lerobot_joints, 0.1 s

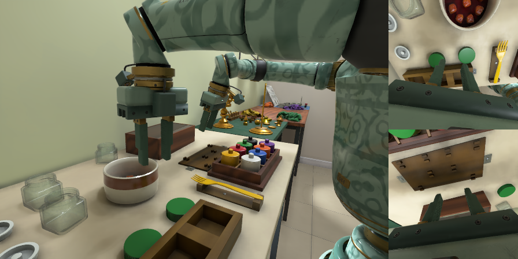R joints 105 27 -94 98 111 -107 -54, 552 -114 120, 28 -10 -96, 34 94 0, 48. L joints 103 35 -88 72 130 -116 35, 602 245 136, 0 0 -100, -66 -75 0, 34. Torso joints 275. Base. Camera 473 568 265, 17 -96 -22, -98 -18 3
{"right_j1.pos": 105.2, "right_j2.pos": 26.9, "right_j3.pos": -93.7, "right_j4.pos": 98.2, "right_j5.pos": 111.2, "right_j6.pos": -106.9, "right_j7.pos": -54.5, "right_grip.pos": 44, "left_j1.pos": 103.4, "left_j2.pos": 34.8, "left_j3.pos": -87.7, "left_j4.pos": 72.1, "left_j5.pos": 130.1, "left_j6.pos": -116.4, "left_j7.pos": 35.3, "left_grip.pos": 31, "t1.pos": 274.7, "forward.pos": 0.0, "left.pos": 0.0, "turn_left.pos": 0.0}

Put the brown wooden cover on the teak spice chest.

{"right_j1.pos": 103.2, "right_j2.pos": 26.8, "right_j3.pos": -91.4, "right_j4.pos": 89.7, "right_j5.pos": 105.1, "right_j6.pos": -105.4, "right_j7.pos": -64.6, "right_grip.pos": 44, "left_j1.pos": 103.4, "left_j2.pos": 34.8, "left_j3.pos": -87.7, "left_j4.pos": 72.1, "left_j5.pos": 130.2, "left_j6.pos": -116.5, "left_j7.pos": 35.2, "left_grip.pos": 31, "t1.pos": 274.7, "forward.pos": 0.1, "left.pos": -0.2, "turn_left.pos": 0.0}
